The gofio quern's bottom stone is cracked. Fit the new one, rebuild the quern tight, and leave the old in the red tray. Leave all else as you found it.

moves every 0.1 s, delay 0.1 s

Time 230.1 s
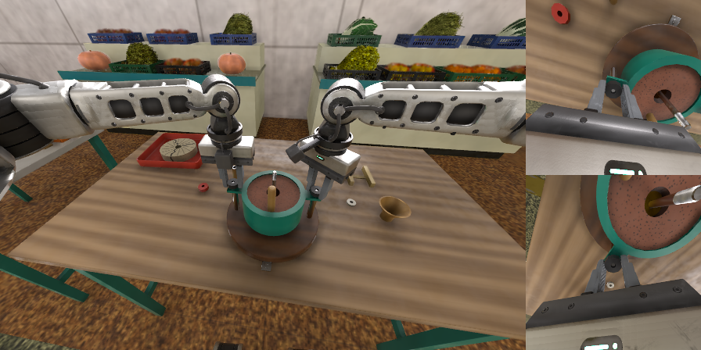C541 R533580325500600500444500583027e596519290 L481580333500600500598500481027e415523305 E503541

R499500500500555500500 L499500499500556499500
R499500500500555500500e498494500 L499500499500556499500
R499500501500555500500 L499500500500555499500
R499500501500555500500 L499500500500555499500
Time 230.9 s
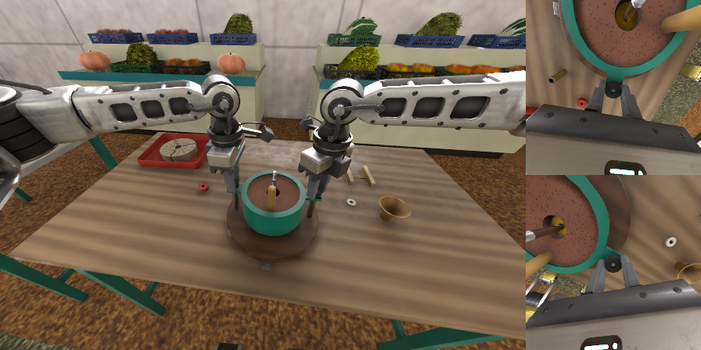C541 R533580325500600500587500549027e595515290 L481580333500600500472500404027e415526305 E503541

R499500501500555500500 L498500500500555500500
R499500501500555500500 L498500501500555500500e498498499
R499500501500555500500 L498500501500555500500
R500500501500555500500 L499500501500555500500
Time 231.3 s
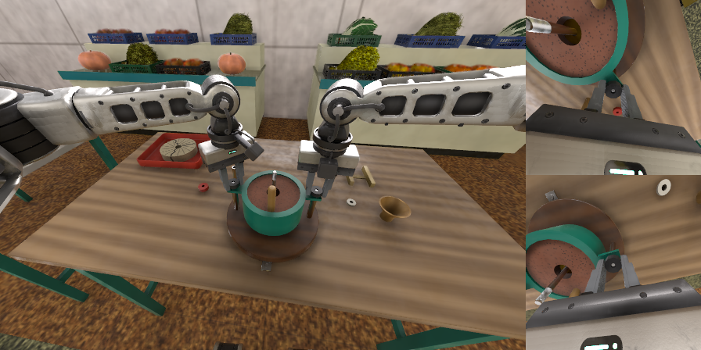C541 R533580325500600500595500470027e594513290 L481580332500600500411500455027e415526305 E503541

R500500501500555500500e497492499 L499500501500555500500
R500500501500555500500 L499500501500555500500
R500500501500556500500 L499500501500555499500
R500500501500556500500 L499500501500555499500
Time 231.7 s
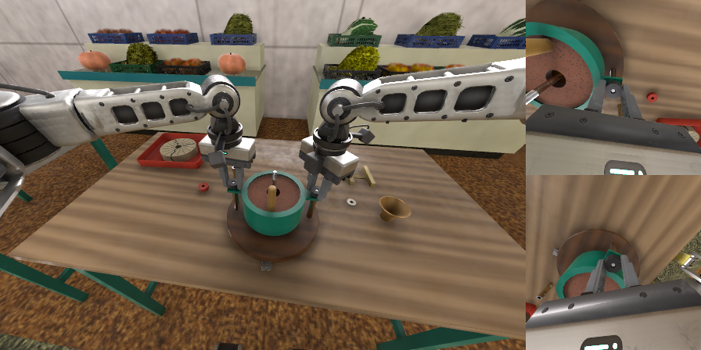C541 R533580325500600500543500410027e593510289 L481580332500600500406500535027e415527305 E503541

R500500501500552500500 L499500501500552500500
R500500501500536500500e497493499 L500500501500536500500
R500500501500519500513 L500500501500519499513
R500500501500508500500 L500500501500508500500
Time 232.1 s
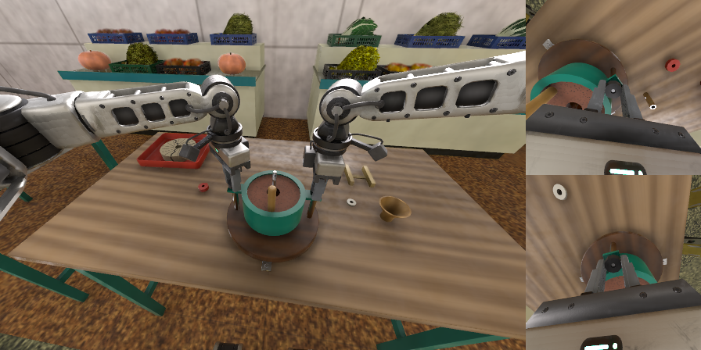C541 R533580325500600500480500402027e592507289 L481580333500600500445500584027e415528305 E503541

R500500500
hold
R500500499500496500500 L500500499500496499500
R500500500500477500500 L500500500500477499500
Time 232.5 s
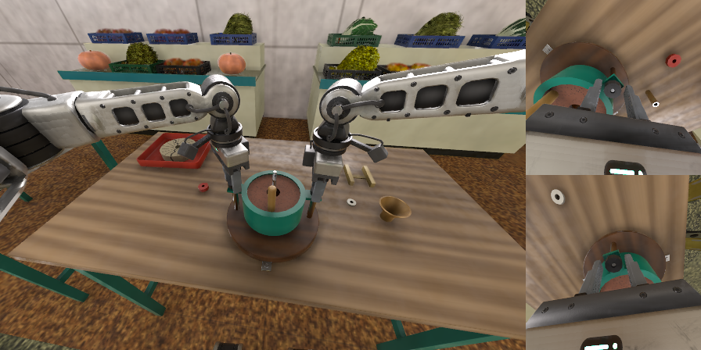C541 R533580325500600500477500403040e592507289 L481580333500600500449500586040e415528305 E503541

R500500500500456500500 L500500500500456500500e501495500
R500500500500447500500 L500500500499447500500
R500500500500445500500 L500500500499445500500
R500501500500445500500e502505501 L500500500500445500500
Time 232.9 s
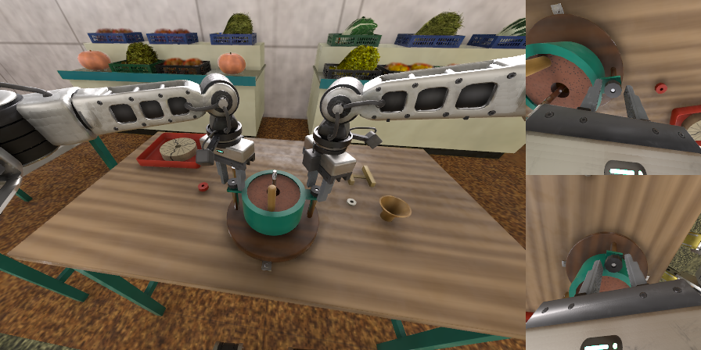C541 R533579325500600500539500408040e593509289 L481580333500600500408500539040e414527305 E503541

R500500500500445500500 L500500500500445500500
R500500500500445500500 L500500500500445500500
R500500500500445500500 L500500500500445500500
R500500500500445500500 L500500500500445500500
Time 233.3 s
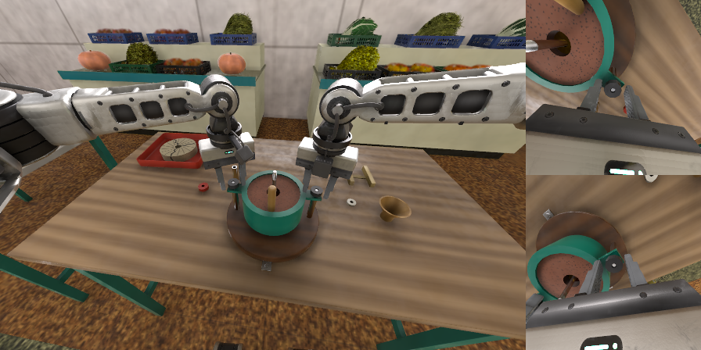C541 R533580325500600500594500466040e594512290 L481580333500600500409500458040e414527305 E503541

R500500500500445500500e502504500 L500500500500445500500
R500500500500445500500 L500500500499445500500
R500500500500445500500 L500500500499445500500e501494500
R500500500500445500500 L500500500500445500500
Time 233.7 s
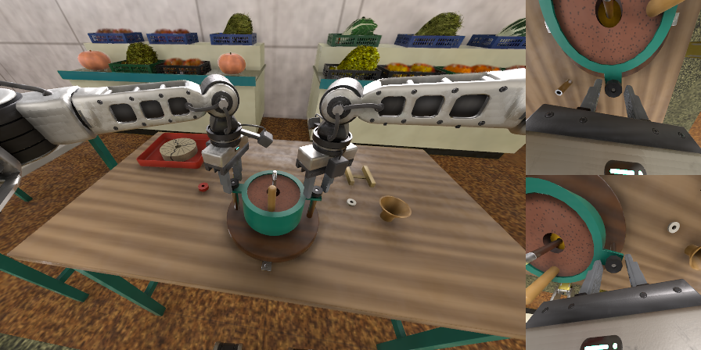C541 R533580325500600500589500546040e595515290 L481580333500600499469500405040e414526305 E503541

R500500500500445500500 L500500500500445500500
R500500500500445500500 L500500500500445500500
R500501500500445500500e501503500 L500500500500444500500
R500500500500444501500 L500500499500445500500
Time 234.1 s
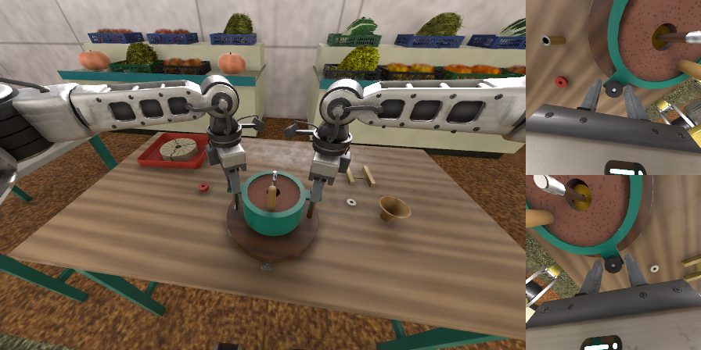C541 R533580325500600500526500596040e595518290 L481580333500600500549500413040e414525304 E503541

R500500500500444500500 L500500500500445500500
R500500500500445500500 L500500500500445500500
R500500500500445500500 L500500500499445500500
R500500500500445500500e500501500 L500500500499445500500e501494500
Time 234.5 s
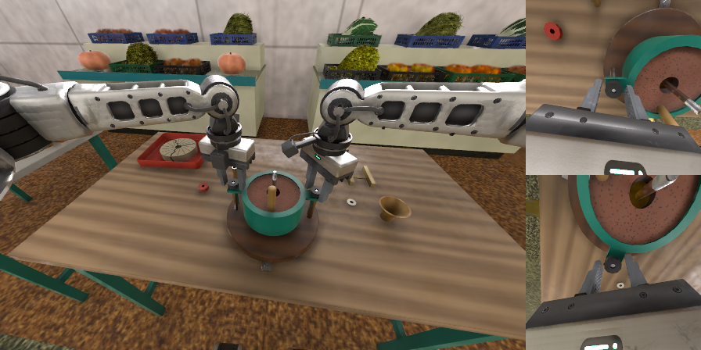C541 R533580325500600500447500585040e596520290 L481580332501600500597500477040e414524304 E503541

R500500500500445500500 L500500500500445501500
R500500500500445500500 L500500500500445501500
R500500500500445500500 L500500500500445500500
R500500500500445500500 L500500500500445500500
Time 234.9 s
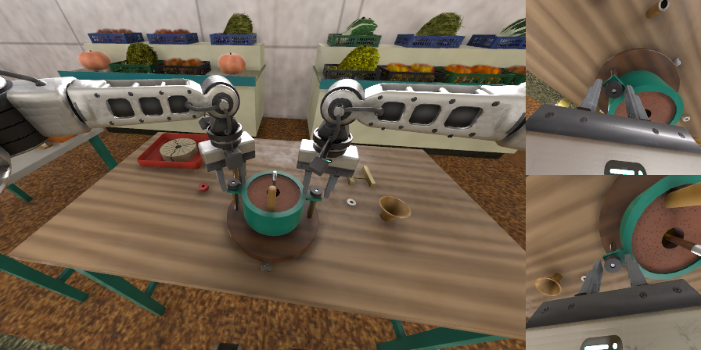C541 R533580325500600500402500518040e596521290 L481580333500600500583500556040e415522304 E503541

R500500500500445500500 L500500500500445500500
R500500500500445500500e500500500 L500500500500445500500
R500500500500448500500 L500500500499448500500
R500500500500463500500 L500500500500463500500
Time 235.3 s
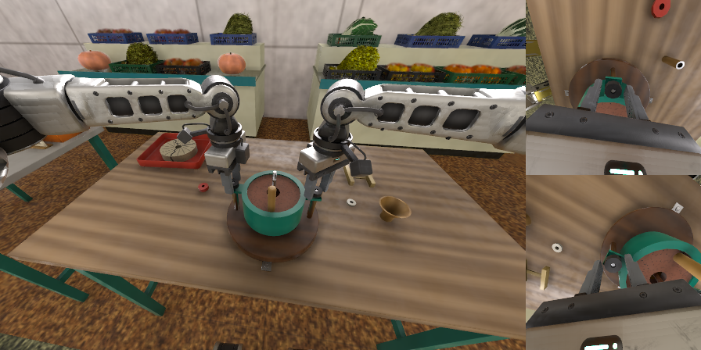C541 R533580325500600500420500440040e596523291 L481580333500600500516500599040e415521304 E503541

R500500500500481500500 L500500500500480500500e502495500
R500500500500493500500 L500500500500492500500
hold
hold
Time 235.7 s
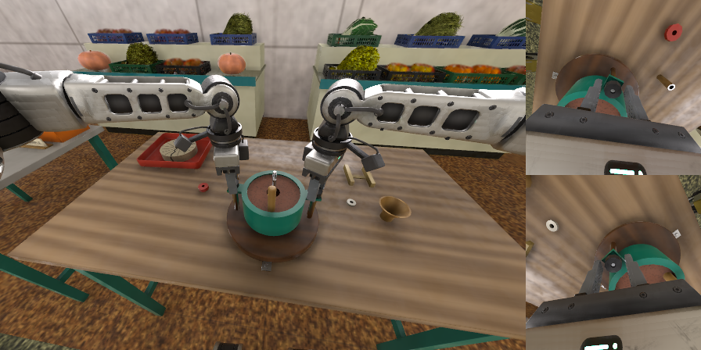C541 R533580325500600500438500421040e596523291 L481580333500600500488500599040e415520304 E503541

R500500500500500500460 L500500500500501500460
hold
hold
hold
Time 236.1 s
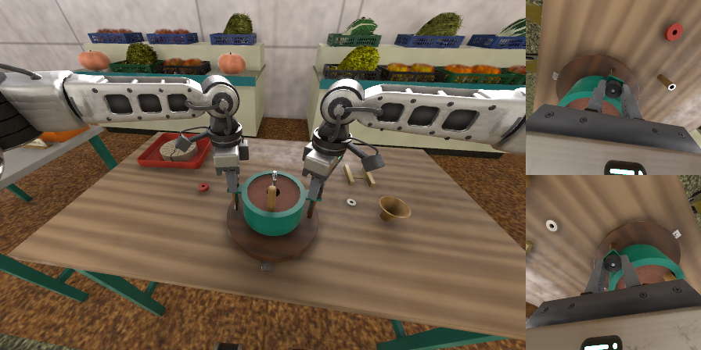C541 R533580325500600500438500421028e596523291 L481580333500600500489500599027e415520304 E503541

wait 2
R500500500500522500500 L500500500500522500500
R500500500500545500500 L500500500500544500500
R500500500500553500500 L500500500500553500500
R500500500500553499500e499495500 L500500500500553500500
